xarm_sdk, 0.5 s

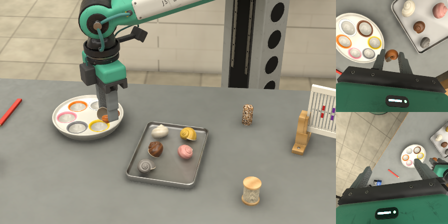R 571 93 288, 0 0 -100, 0 100 0, 110. L 681 317 91, 1 4 -100, 18 98 4, 34. Camera 1185 1119 734, -52 -63 -57, -77 64 -1
right.set_servo_cartesian([570.7, 93.1, 287.6, -179.9, -0.1, 180.0])
right.set_gripper_position(850)
left.set_servo_cartesian([680.6, 316.9, 91.3, 177.6, -0.1, 169.8])
left.set_gripper_position(262)

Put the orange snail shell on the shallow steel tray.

right.set_servo_cartesian([571.0, 92.7, 287.5, -179.9, 0.0, 180.0])
left.set_servo_cartesian([643.3, 430.8, 88.3, 177.7, -0.3, 169.8])
left.set_gripper_position(256)
